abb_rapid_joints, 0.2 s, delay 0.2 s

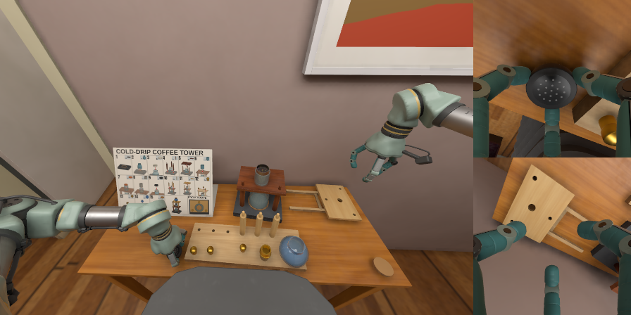R joints 108 57 -104 81 -118 114 75, 527 -428 268, 0 0 -100, -1 100 0, 61, tips 0 -39 146, 33 19 146, -33 19 146. L joints 69 55 -102 129 -145 91 23, 338 240 18, 0 0 -100, 87 -49 0, 48, tips 0 32 146, 28 -17 146, -27 -15 146. Torso joints 358. Base. Camera 111 3 645, 78 3 -62, 4 -100 0
T_ROB_R: MoveAbsJ [108.4,56.9,-104.1,80.5,-117.9,113.5,74.7], vmax, fine, tool0;
T_ROB_R: g_MoveTo 61.3;
T_ROB_R: Set_thumb [0.0,-39.0,146.2];
T_ROB_R: Set_index [33.4,18.9,146.2];
T_ROB_R: Set_middle [-33.5,19.1,146.2];
T_ROB_L: MoveAbsJ [69.4,54.7,-101.5,129.2,-144.9,91.1,22.5], vmax, fine, tool0;
T_ROB_L: g_MoveTo 47.8;
T_ROB_L: Set_thumb [0.0,31.9,146.0];
T_ROB_L: Set_index [28.3,-16.9,146.0];
T_ROB_L: Set_middle [-26.7,-15.3,145.8];
Set_torso [358.5];
Set_base [0.0,0.0,0.0];

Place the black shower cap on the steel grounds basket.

T_ROB_R: g_MoveTo 61.2;
T_ROB_R: Set_thumb [0.0,-38.5,146.2];
T_ROB_R: Set_index [33.1,18.9,146.1];
T_ROB_R: Set_middle [-32.9,19.0,146.1];
T_ROB_L: MoveAbsJ [77.1,52.5,-97.9,130.4,-137.8,97.7,20.5], vmax, fine, tool0;
T_ROB_L: g_MoveTo 33.0;
T_ROB_L: Set_thumb [0.0,22.6,143.1];
T_ROB_L: Set_index [16.8,-9.0,141.9];
T_ROB_L: Set_middle [-16.2,-9.4,142.1];
Set_base [0.2,0.1,0.0];
